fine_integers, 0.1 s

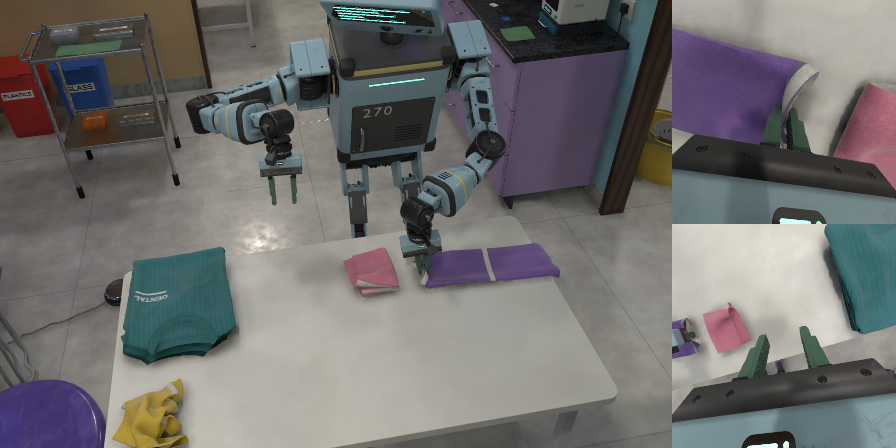R 437 -386 1070, 37 -4 -93, -11 -99 0, 44. L 532 -11 818, 8 10 -99, -7 -99 -11, 9. Base. Camera 1839 -432 2172, -75 10 -65, 17 98 -5
43656,-38554,107039,30606,-1653,5943,4362,53237,-1100,81765,-30303,1168,-1159,914,0,0,0

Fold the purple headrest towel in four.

43685,-38551,107032,30606,-1653,5944,4362,53256,-985,81365,-30307,1171,-1014,414,-4,-3,0
